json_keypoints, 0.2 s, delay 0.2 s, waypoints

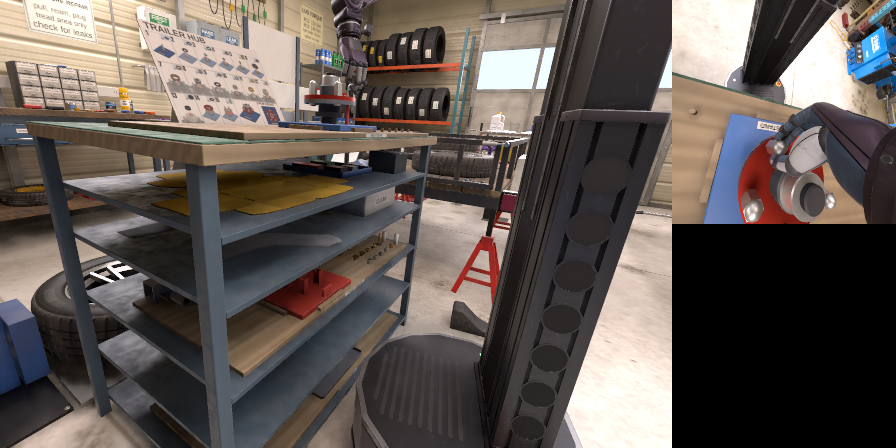R 384 -184 983, 27 -26 -93, -67 64 -38, 16, tips 11 24 104, 20 54 105, 5 52 105, -8 34 52, -17 33 47. Base. Camera 131 707 891, 28 -91 -30, -95 -31 5
{"arm": {"points": [351.7, -152.0, 1094.6, 396.1, -195.0, 990.1, 371.8, -172.0, 976.6], "thumb": [11.4, 24.3, 103.8], "index": [19.8, 53.7, 105.0], "middle": [5.3, 52.3, 104.6], "ring": [-8.3, 33.8, 52.1], "little": [-17.4, 32.9, 47.5]}, "base": [0.0, 0.0, 0.000]}

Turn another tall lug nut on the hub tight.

{"arm": {"points": [343.0, -161.6, 1095.0, 402.3, -196.0, 993.3, 361.9, -172.4, 974.3], "thumb": [12.2, 16.9, 104.0], "index": [20.0, 60.9, 105.1], "middle": [5.3, 60.7, 105.1], "ring": [-8.3, 33.8, 54.1], "little": [-17.8, 32.8, 47.5]}}
